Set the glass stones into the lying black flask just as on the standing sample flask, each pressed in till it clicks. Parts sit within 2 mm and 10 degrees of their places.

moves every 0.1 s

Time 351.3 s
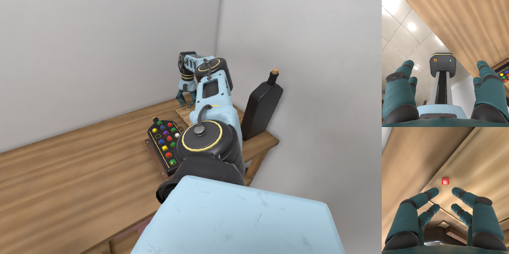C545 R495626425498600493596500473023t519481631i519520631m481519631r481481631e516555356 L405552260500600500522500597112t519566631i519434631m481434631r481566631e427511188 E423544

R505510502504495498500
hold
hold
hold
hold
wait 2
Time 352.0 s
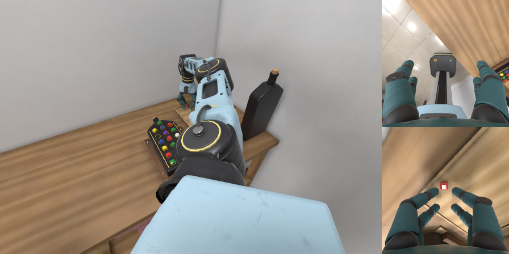C545 R496628425499600495597500476023t519481631i519520631m481519631r481481631e516555356 L405552260500600500522500597112t519566631i519434631m481434631r481566631e427511188 E423544

R500498498
hold
hold
R500498498
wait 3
R501505499
R501511500
R501514500
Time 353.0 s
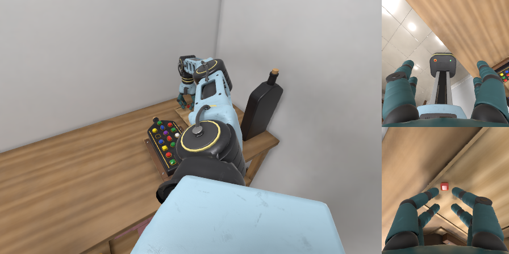C545 R495630426499600495597500476023t519481631i519520631m481519631r481481631e515556356 L404552260500600500522500597112t519566631i519434631m481434631r481566631e427511188 E423544

R501512500
R501508499
R502504498
hold
hold
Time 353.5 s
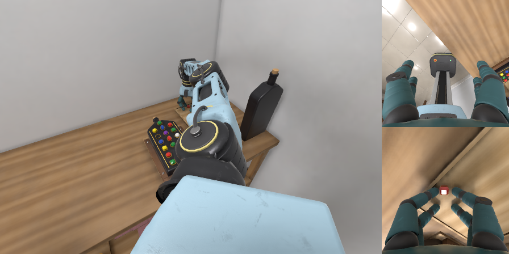C545 R496633426499600495597500476022t519481631i519519631m481519631r481481631e513557356 L404552260500600500522500597112t519566631i519434631m481434631r481566631e427511188 E423544

R500500498
Rt500504500i500495500m500494500r500506500
hold
Rt500504500
Rt500501500i500498499m500497499r500503499
R500498498t500503499i500495498m500495498r500505498
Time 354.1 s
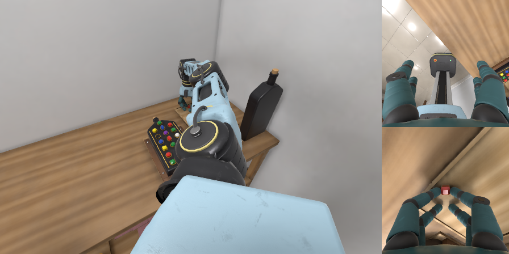C544 R496633426499600495597500476015t519485631i519516631m481513631r481486631e512557356 L404552260500600500522500597112t519566631i519434631m481434631r481566631e427511188 E423544

R500490498
R499478497500501501500i500496499
R494462487499506501500
R487451475499513500500
R480453461500518500500
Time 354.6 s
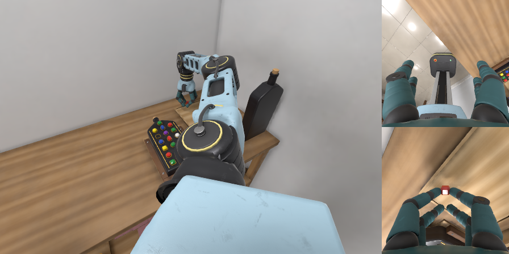C545 R493622422498600495595500469013t519485630i519515630m481510630r481490629e520553355 L405552260500600500522500597112t519566631i519434631m481434631r481566631e427511188 E423544

R474463450501522500500e548486487
R470478441500523500500
R467489435499523501500
R466495432499523501500
R466498431499523501500
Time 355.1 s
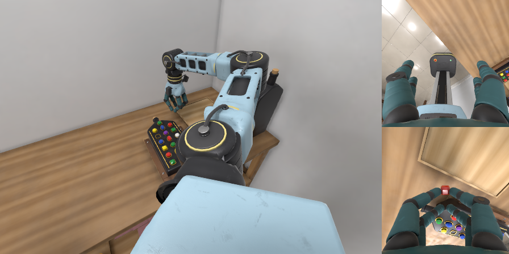C545 R480615399497600497581501442013t519485631i519515630m481510630r481490629e537547350 L404552260500600500522500597112t519566631i519434631m481434631r481566631e427512188 E423544

R466499430498523500500
R465500430498523500500e506499497
R465501430498523501500
R466502432498522501500
R470504438498520501500
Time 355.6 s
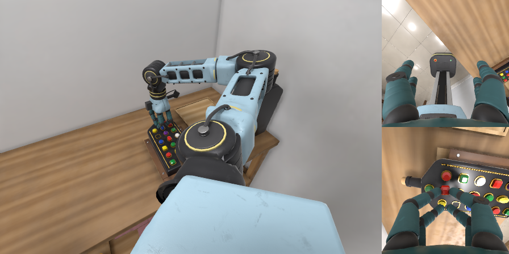C545 R467616374496600498560501420013t519485631i519515630m481510630r481490629e540546348 L404552260500600500522500597112t519566631i519434631m481434631r481566631e427512188 E423544

R476506448499517500500
R484508464499511500500
R490508479499506500500
R496506490
hold
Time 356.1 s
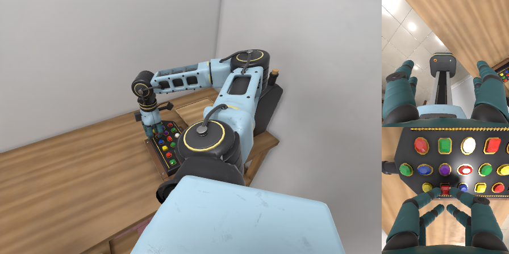C545 R461618363496600498550500413013t519485631i519515630m481510630r481490629e537546349 L405552260500600500522500597112t519566631i519434631m481434631r481566631e427512188 E423544

R500501497
hold
hold
R500499499
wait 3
R500502500
R500504501500501500500
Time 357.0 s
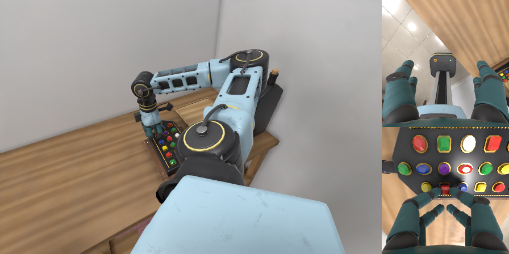C545 R461619362496600498549500413013t519485631i519515630m481510630r481490629e537546350 L405552260500600500522500597112t519566631i519434631m481434631r481566631e427512188 E423544

R500506501
R500506500i500498500
Rt500501500i500499500
Rt500499500i500501500m500501500r500499500
Rt500498500i500501500m500502500r500498500
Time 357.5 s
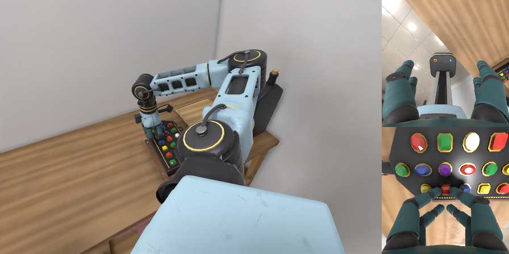C545 R460621363496600497549500413014t519485631i519516631m481510629r481490629e536547350 L405552260500600500522500597112t519566631i519434631m481434631r481566631e427512188 E423544

hold
hold
Rm500503500r500497500
Rm500504501r500496501
hold
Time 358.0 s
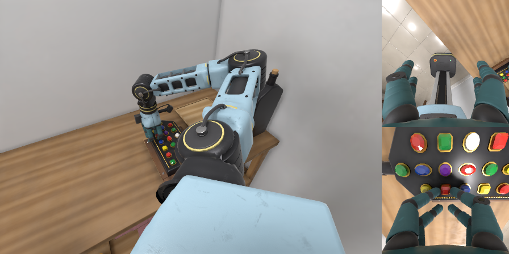C545 R460621363496600498549500413017t519484630i519516631m481513630r481487630e536547350 L405552260500600500522500597112t519566631i519434631m481434631r481566631e427512188 E423544

Rm500503501r500497501
hold
Ri500501500m500502501r500498501
R501500500
hold
hold
R501499499t500499501
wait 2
R501492499
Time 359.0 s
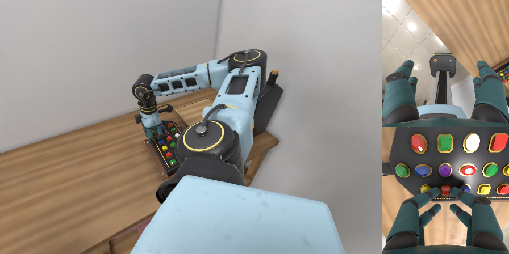C544 R461621363496600498549500413018t519483631i519517631m481517631r481483631e536547350 L405552260500600500522500597112t519566631i519434631m481434631r481566631e427512188 E423544

R502487499t500506500i500495500m500495500r500505500
R502487499
R501491499t500506500m500494500r500505500
Rt500506500i500495500m500494500r500505500
Rt500506500i500495500m500495500r500505500
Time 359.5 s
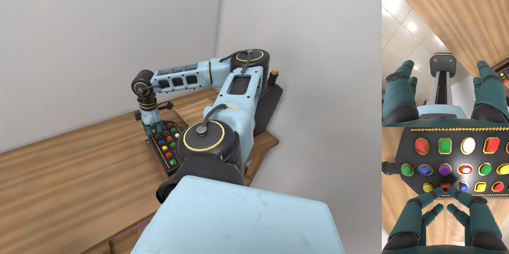C544 R461618363496600498549500413005t519490632i519511631m481510631r481489631e537546350 L405552260500600500522500597112t519566631i519434631m481434631r481566631e427512188 E423544

Rt500506500i500495500m500494500r500505500
R501500499i500495500m500495500r500505500
R501506499i500495500r500505500
R501511499t500505497i500494497m500493497r500507497
R501511499t500508496i500490495m500490495r500510495
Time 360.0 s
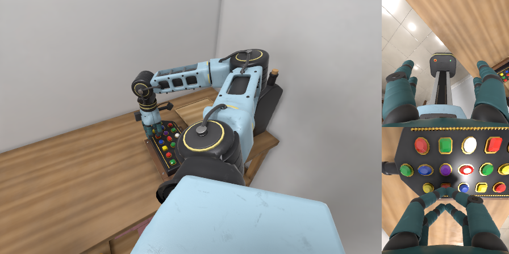C544 R461619363496600498549500413000t519495631i519508631m481506632r481494632e536546350 L404552260500600500522500597112t519566631i519434631m481434631r481566631e427512189 E423544

R501510498i500491496
Rt500507498
hold
hold
R502492499t500504499i500494497m500494497r500506497
R506476501t500491501i500506500m500508500r500493500e511502495
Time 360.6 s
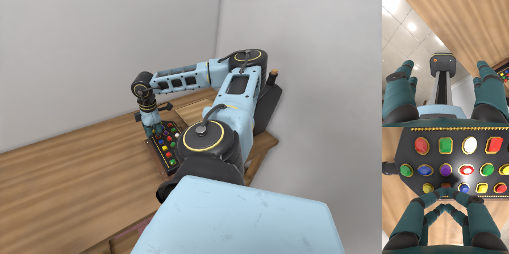C544 R461619364496600499549501413000t519495631i519507631m481506631r481494631e536546351 L404552261500600500522500597112t519566631i519434631m481434631r481566631e427512189 E423544

R517462507t500479500i500521500m500522500r500478500
R529452513t500475500i500525500m500527500r500474500
R541452519t500479500
R547455523
R550458526i500505500
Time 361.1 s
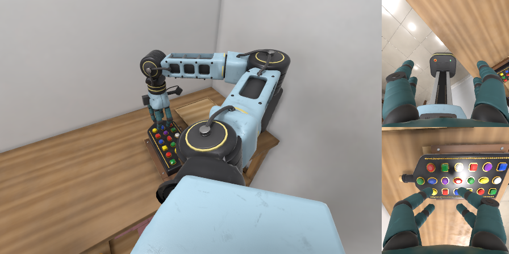C544 R470604368495600498549500413044t519470631i519530631m481530631r481470631e546545344 L405552260500600500522500597112t519566631i519434631m481434631r481566631e427511188 E423544

R551459527
R552459527e522498481
R551460526
R544465522
R535473517
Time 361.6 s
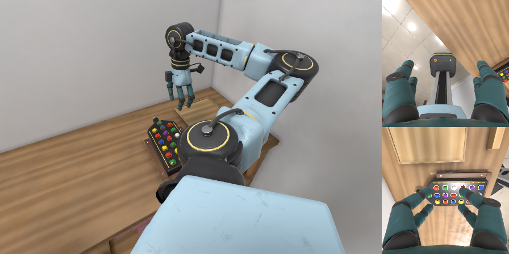C544 R490588379495600498549500413050t519467632i519533631m481533631r481467631e555543336 L404552260500600500522500597112t519566631i519434631m481434631r481566631e427512188 E423544

R522483510
R512491505
hold
hold
hold
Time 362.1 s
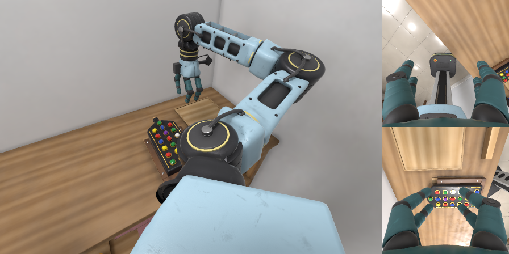C545 R496583382495600497549500413050t519467632i519533631m481533631r481467631e556543335 L404552260500600500522500597112t519566631i519434631m481434631r481566631e427512188 E423544

hold
hold
hold
hold
hold
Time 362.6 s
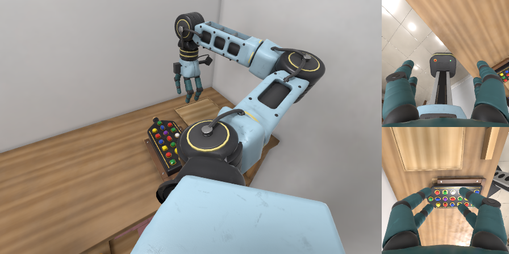C545 R496583382496600498549500413050t519467632i519533631m481533631r481467631e556542335 L404552260500600500522500597112t519566631i519434631m481434631r481566631e427512188 E423544

hold
hold
hold
hold
hold
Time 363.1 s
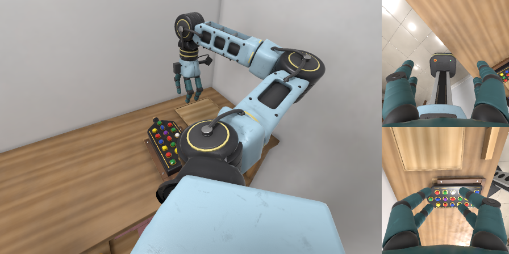C545 R496583382496600498549500413050t519467632i519533631m481533631r481467631e556542335 L404552260500600500522500597112t519566631i519434631m481434631r481566631e427512188 E423544

done
